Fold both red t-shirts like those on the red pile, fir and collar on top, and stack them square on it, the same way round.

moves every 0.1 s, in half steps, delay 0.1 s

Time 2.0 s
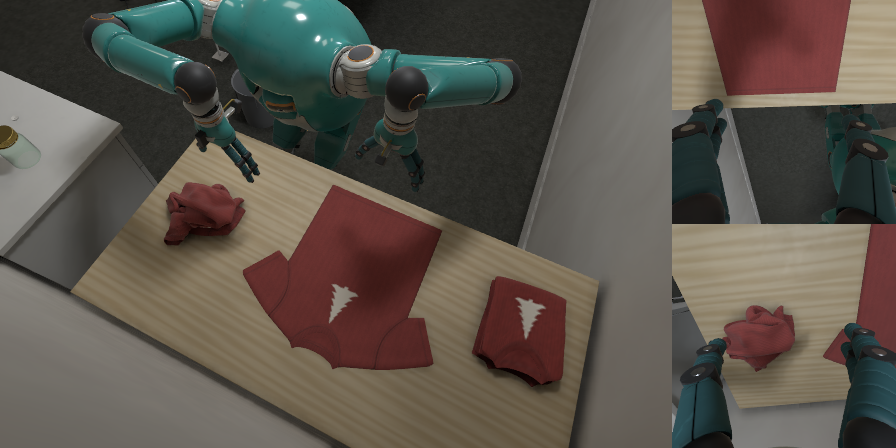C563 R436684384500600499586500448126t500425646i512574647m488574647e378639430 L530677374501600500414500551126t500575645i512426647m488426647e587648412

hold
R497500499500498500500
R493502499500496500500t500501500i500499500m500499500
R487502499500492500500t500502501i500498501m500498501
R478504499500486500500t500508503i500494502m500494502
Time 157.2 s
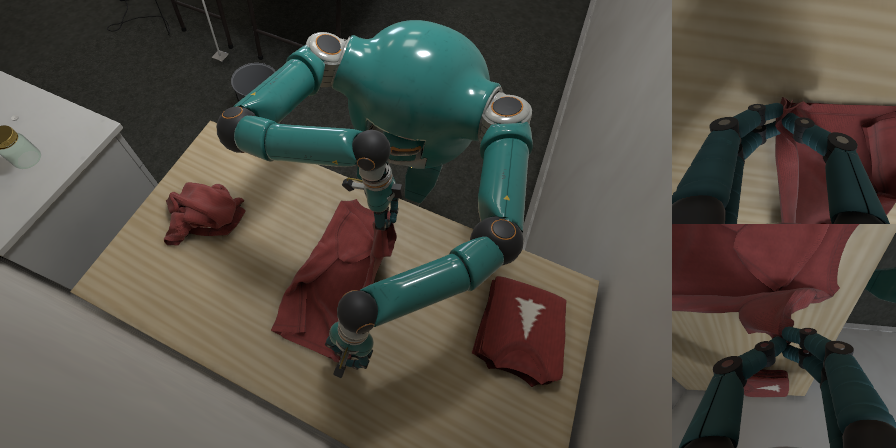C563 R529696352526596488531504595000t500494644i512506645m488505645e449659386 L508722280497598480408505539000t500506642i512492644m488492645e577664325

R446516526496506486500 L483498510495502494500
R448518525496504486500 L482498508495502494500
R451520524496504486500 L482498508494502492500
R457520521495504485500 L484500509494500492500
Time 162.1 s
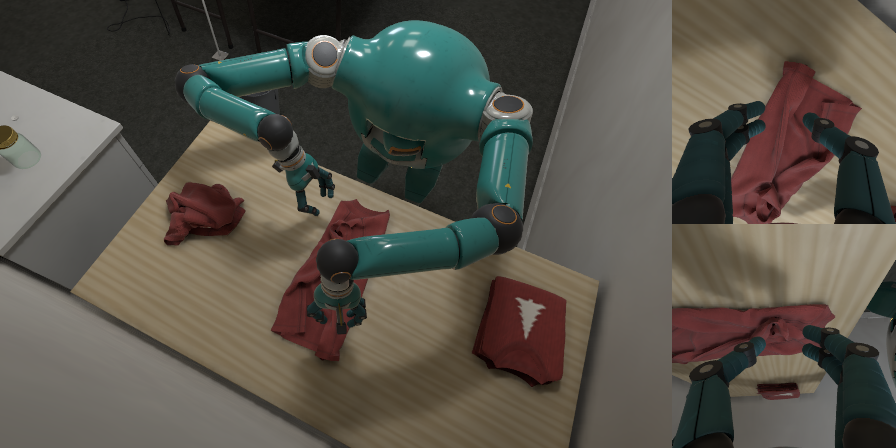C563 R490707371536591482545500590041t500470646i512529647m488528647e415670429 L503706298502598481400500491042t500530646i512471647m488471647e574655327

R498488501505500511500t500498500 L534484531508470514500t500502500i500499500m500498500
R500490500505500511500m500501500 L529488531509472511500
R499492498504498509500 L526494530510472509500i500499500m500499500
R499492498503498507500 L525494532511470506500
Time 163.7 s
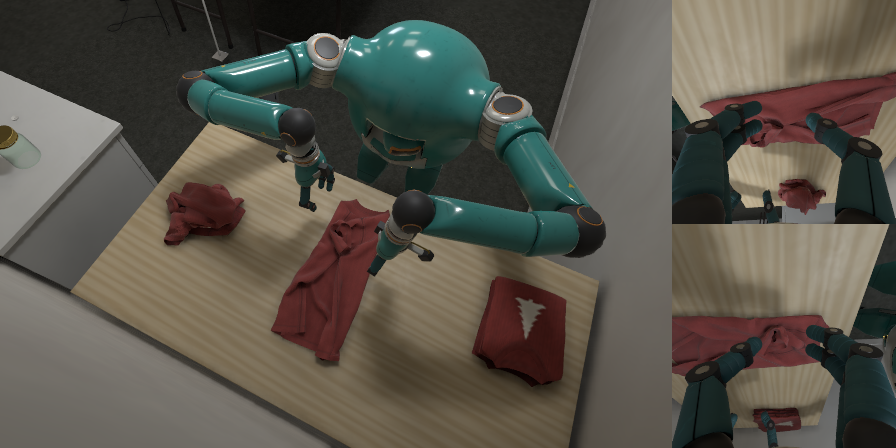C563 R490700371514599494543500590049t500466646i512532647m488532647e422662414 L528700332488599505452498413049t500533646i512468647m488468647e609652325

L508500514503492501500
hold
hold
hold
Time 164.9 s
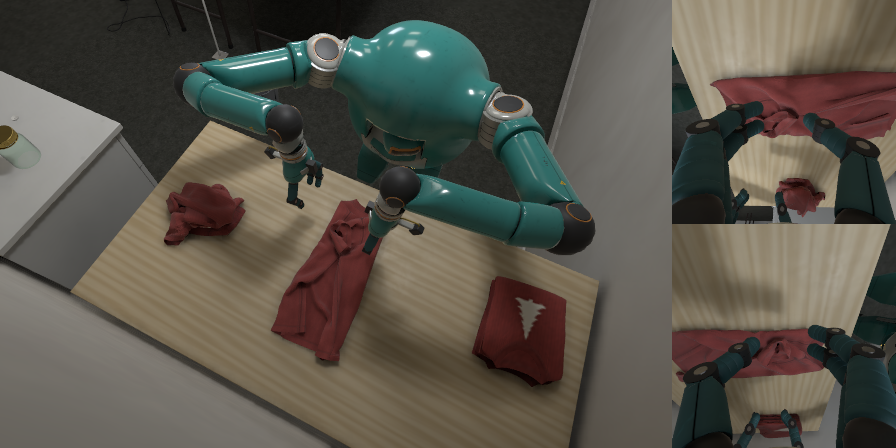C563 R481700374513599494543500590053t500464646i512534647m488534647e418662421 L522702344491600504457500410043t500530645i512470646m488470646e601650325

R467502510t500499500 L470516540498500495500t500496500m500502500
R472502510t500498500i500502500m500502500 L471518537498500495500t500498500i500503500m500503500
R474502510 L472520536498500495500t500497499
R477502508t500498500i500502500m500502500 L473522534498500495500t500499500i500503500m500503500
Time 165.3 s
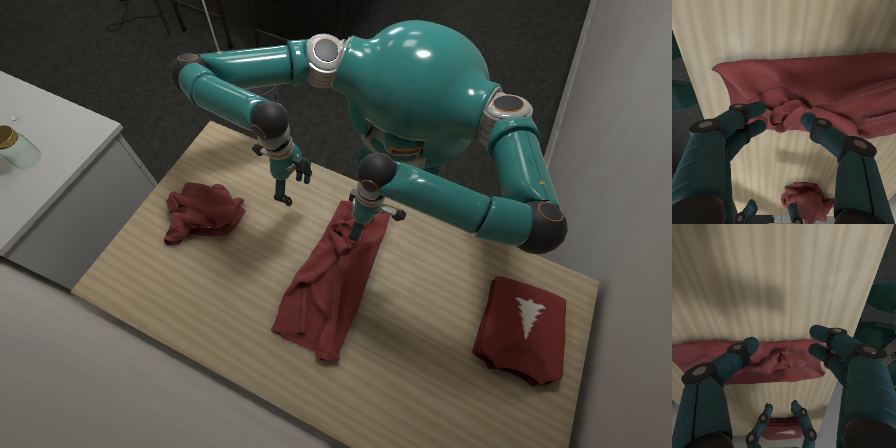C563 R474701376513599494543500590057t500462645i512536647m488536647e416662429 L516705353496600502457500410038t500527646i512473646m488473646e589650325

R483504505 L474524531498500495500t500497500
R485504507t500497500i500503500m500503500 L478526529498500495500t500499500i500502500m500502500
R489504505t500498500 L480530529t500497500i500502500m500502500
R493504503t500497500i500504500m500504500 L481536526t500499500i500502500m500502500
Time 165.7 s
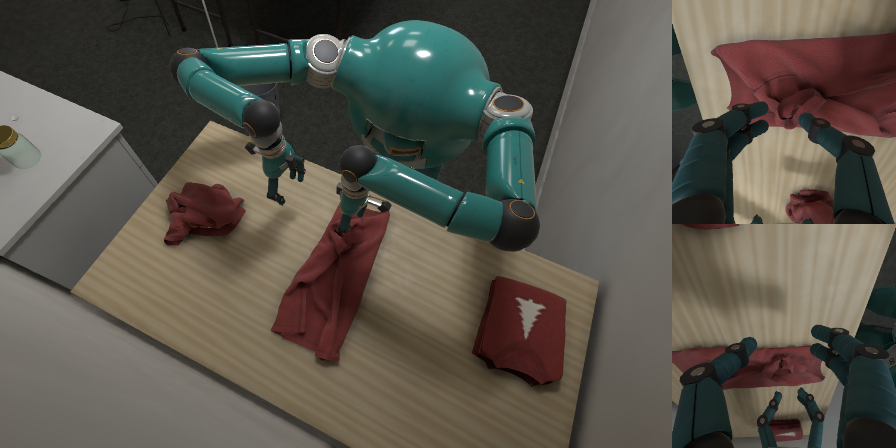C563 R470702377513599494543500590061t500460645i512538647m488538647e414662433 L510711360500600500457500410033t500525645i512475646m488475646e578651327

R495506502 L485542520t500497500i500502500m500502500
R496508502t500497500i500503500m500503500 L490544513t500501500i500499500m500499500
R498508501 L496538506t500501500i500501500m500501500
R500506500t500498500i500502500m500502500 L498530501t500501500
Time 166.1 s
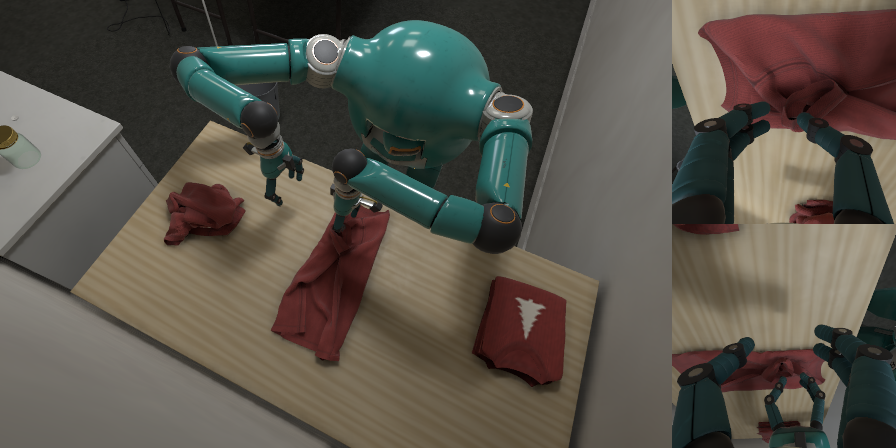C563 R469703378513599494543500590067t500457645i512542647m488542647e414662435 L507720363500600500456500410030t500524645i512476646m488476646e572655328

R500504500 L500520500i500501500m500501500
R500504500 L500512500
L500506500
hold
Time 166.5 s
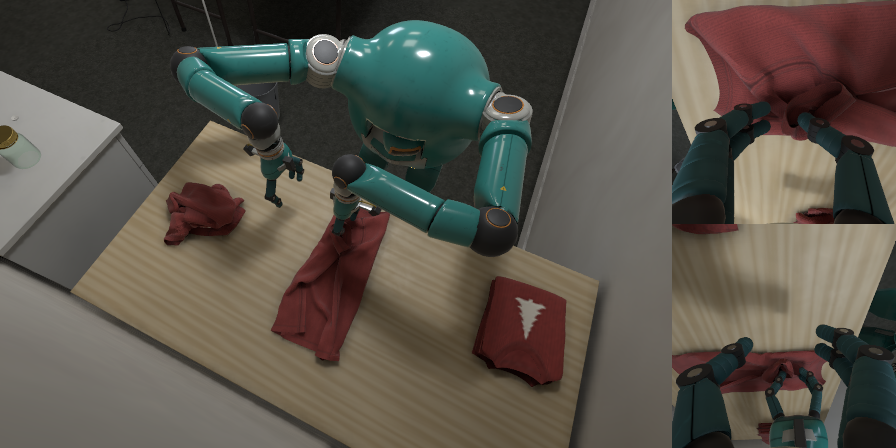C563 R469704378513599494543500590070t500456645i512543647m488543647e414663435 L507724363500600500456500410030t500524645i512477646m488477646e572658327

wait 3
Lt500498500i500501500m500501500
Lt500495499i500504499m500503499
Lt500499500i500501500m500501500
Lt500495498i500504499m500504499
Lt500501500i500499500m500499500
Lt500497500i500502500m500501500
Lt500494499i500504499m500504499
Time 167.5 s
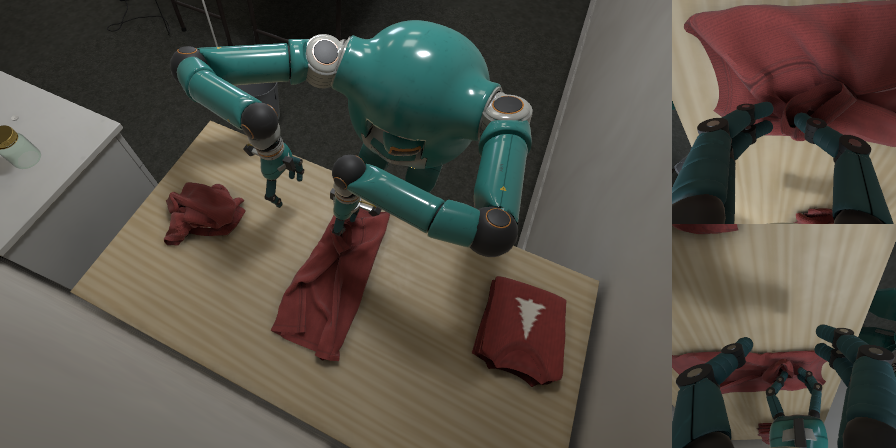C563 R469704378513599494543500590070t500456645i512543647m488543647e414663435 L507724363500600500456500410023t500520644i512480646m488480646e572658327

Lt500491497i500507498m500506498
Lt500501501i500499501m500499501
Lt500505502i500497502m500498502
Lt500504502i500497501
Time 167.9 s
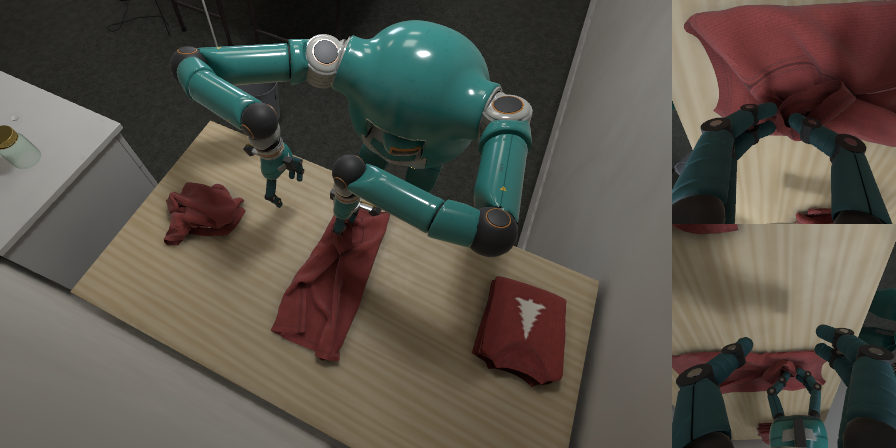C563 R469704378513599494543500590070t500456645i512543647m488543647e414663435 L507724363500600500456500410014t500514643i512484645m488483645e572658327

Lt500496499i500503499m500503499
Lt500498500i500503500m500503500
Lt500499500i500501500m500502500
Lt500496499i500503499m500504499
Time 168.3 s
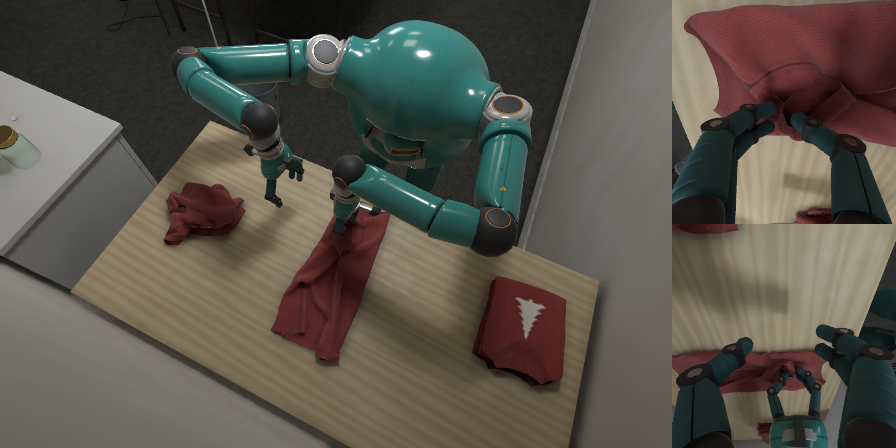C563 R469704378513599494543500590070t500456645i512543647m488543647e414663435 L507724363500600500456500410014t500515644i512484646m488484646e572658327

Lt500500501i500500501m500501500
Lt500497499i500502499m500502499
Lt500501501i500499501m500499501
Lt500497499i500502499m500503499
Lt500493498i500505499m500506499
Lt500491497i500507498m500507498
Lt500493497i500506498m500506498
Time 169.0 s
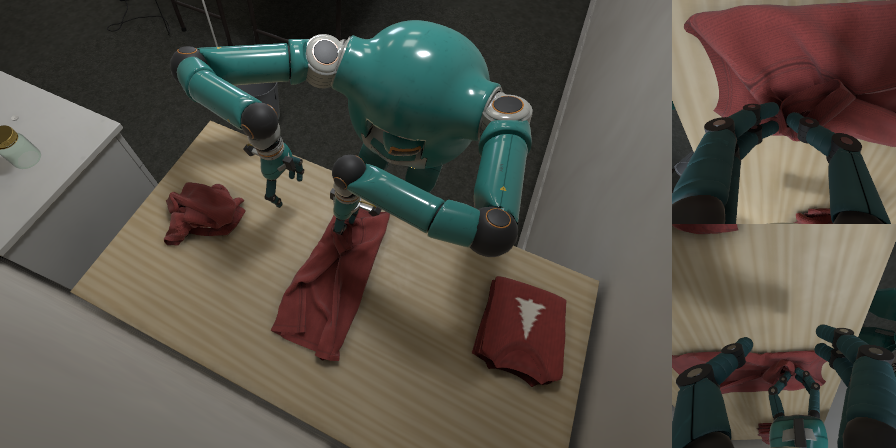C563 R469704378513599494543500590070t500456645i512543647m488543647e414663435 L507724363500600500456500410005t500510643i512487645m488488645e572658327

Lt500495499i500505499m500505499
Lt500497499
Li500503500
Lt500496499i500503499m500504499
Li500503499
Li500503499
Li500504499m500505499
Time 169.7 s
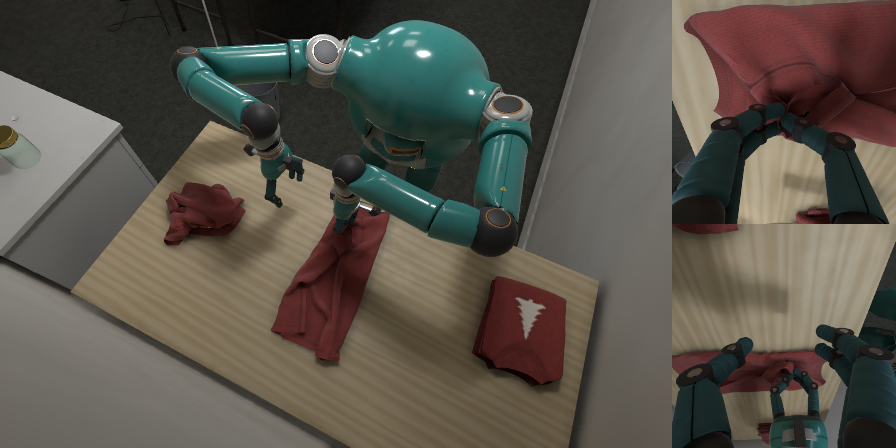C563 R469704378513599494543500590070t500456645i512543647m488543647e414663435 L507724363500600500456500410000t500505643i512493645m488493645e572658327

Lt500496498
Lt500495498m500505498
Li500504499
Lm500505498
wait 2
L502496499i500505498
L505492498
L509484496500502500500
L514476492
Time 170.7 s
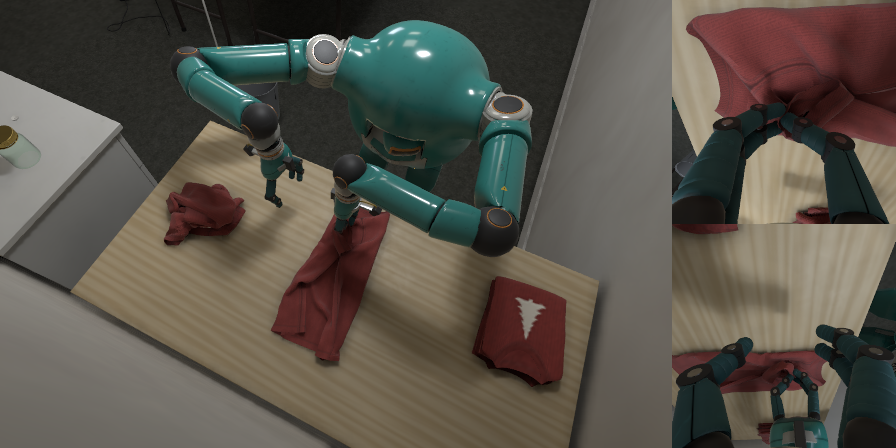C563 R469704378513599494543500590070t500456645i512543647m488543647e414663435 L508723363500600500456500410000t500505643i512493645m488493645e573658327

L516472491500502500500e523480497
L518470492e522474499
L516472493500504500500e520478500
Re501492502 L515474493e515486500
